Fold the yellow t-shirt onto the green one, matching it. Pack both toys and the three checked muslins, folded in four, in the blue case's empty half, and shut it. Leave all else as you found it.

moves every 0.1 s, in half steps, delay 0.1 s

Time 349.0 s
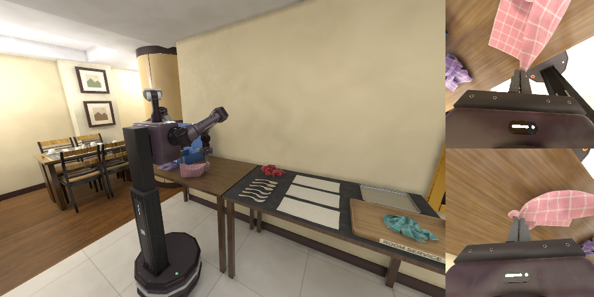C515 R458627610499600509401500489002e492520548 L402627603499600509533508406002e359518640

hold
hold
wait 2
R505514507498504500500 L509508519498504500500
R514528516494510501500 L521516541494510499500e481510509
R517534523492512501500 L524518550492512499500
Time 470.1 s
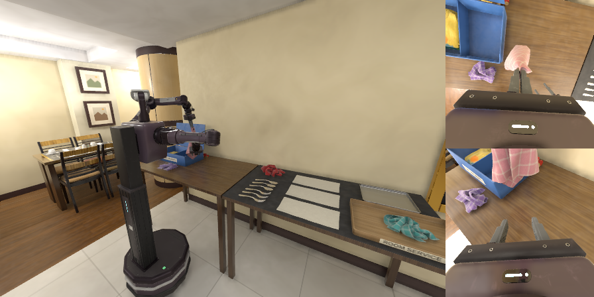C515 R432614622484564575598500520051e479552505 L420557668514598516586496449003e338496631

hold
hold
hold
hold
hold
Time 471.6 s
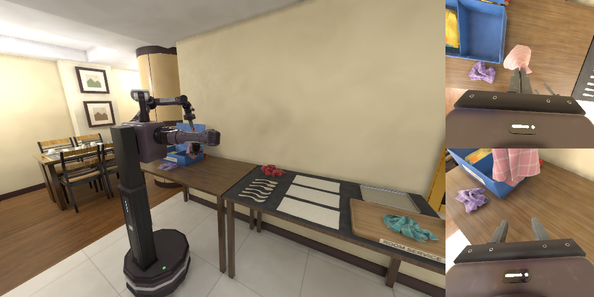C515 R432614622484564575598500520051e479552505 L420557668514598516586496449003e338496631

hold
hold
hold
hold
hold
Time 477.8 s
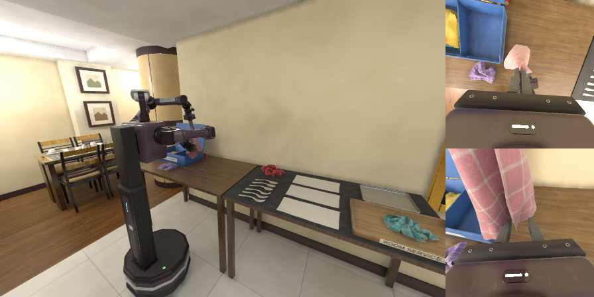C515 R424614662528553580594500467036e469554565 L419557668514598516586496449003e338496631

hold
hold
hold
hold
R498498500500500500489
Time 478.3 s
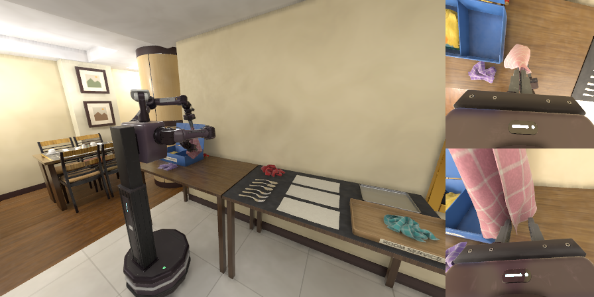C515 R424614662528553580594500467036e469554565 L419557668514598516586496449003e338496631

hold
hold
hold
R496498497500500498488
hold
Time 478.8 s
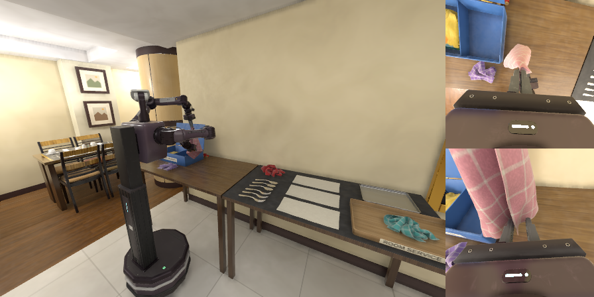C515 R424614662528553580594500467013e469554565 L419557668514598516586496449003e338496631

R498498498
hold
hold
hold
R498498498500500500494
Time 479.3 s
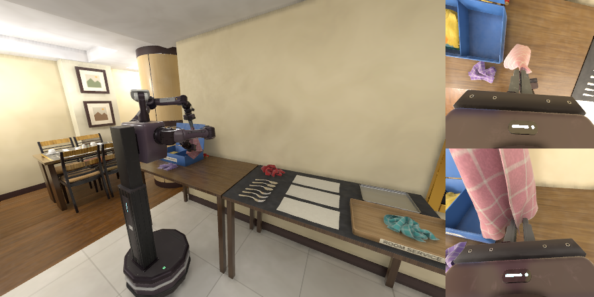C515 R424614662529553580594500467013e469554566 L419557668514598516586496449003e338496631

R498498498500500500487
hold
hold
hold
hold
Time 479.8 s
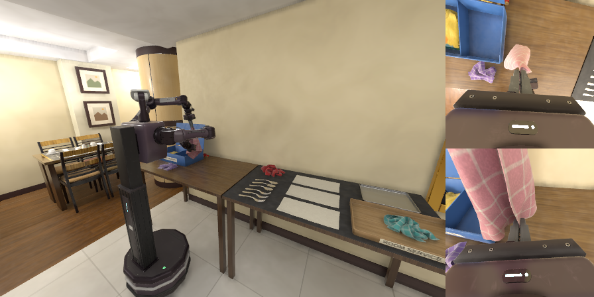C515 R424614662528553580594500467002e469554565 L419557668514598516586496449003e338496631

hold
hold
hold
hold
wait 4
R508494487492488499500 L494502487500506502500
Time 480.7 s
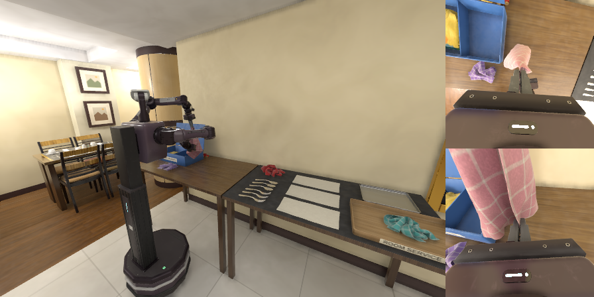C515 R424614662528553580594500467002e469554565 L419557668514598516586496449003e338496631

R519490476484476498500 L491504479500514502500
R524486473480472499500e529458447 L492504473500516502500
R522486471480472499500e525462451 L490504472500516502500
R520486472480472497500 L489506474498516502500
R520488474480472497500 L489508476498516502500
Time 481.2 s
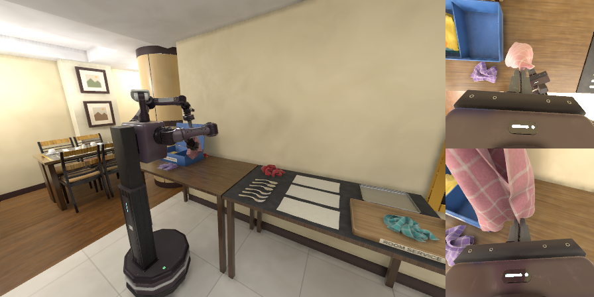C515 R430611656512565575599495489002e476545552 L417559662514598514579498438003e334495632

R522488475482472498500 L489508476500516502500
R524488473482472498500 L489506476500514502500
R522488471480472497500 L489504476497514504500
R522486471480472497500 L489506474497516504500
R522488471480472499500 L489506476500516502500
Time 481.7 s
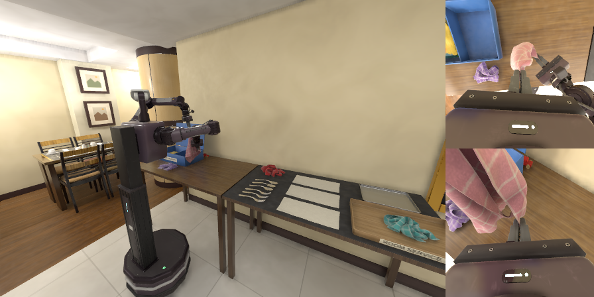C515 R436608648494577563598493517002e479540541 L415561656513599511569499428003e331494633

R522488471480474497500 L487506476500516502500
R522488471480472497500 L487506476500516502500
R522486471480472497500e496476499 L487506476498516502500e495496495
R522486469480472497500e493474505 L489504476498516502500
R522486469482472498500e493478509 L487506474500514502500
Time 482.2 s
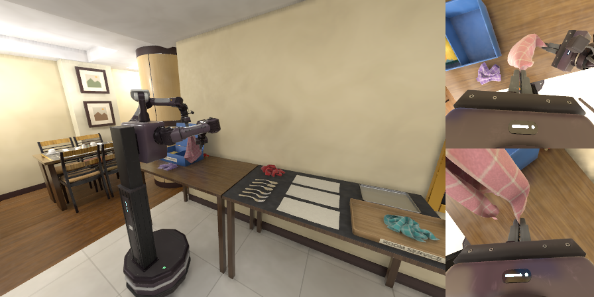C515 R443605640482588544590497543002e478535539 L413563650513599508557499418003e328493632

R518484472485472492500 L486514468500514502500
R514482474490472486500 L485522464499516504500
R512482473492472483500 L483526461497516504500
R512484473492470483500 L483526461498514502500
R512482473490470485500 L483526459500514502500
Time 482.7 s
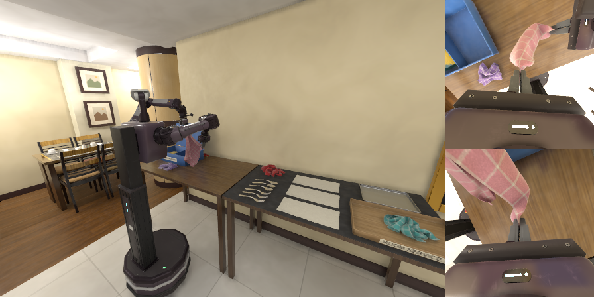C515 R448601632481594528574495567002e476528540 L409569641511599505544500410003e325494634

R512482473490470485500 L483528459500514502500
R514482474492470483500 L485526462498514502500
R514482474492470483500e483462508 L485526462497514504500
R512482473492472485500e477452507 L483526459499514504500
R514482474492472485500e473452506 L483526459500514502500
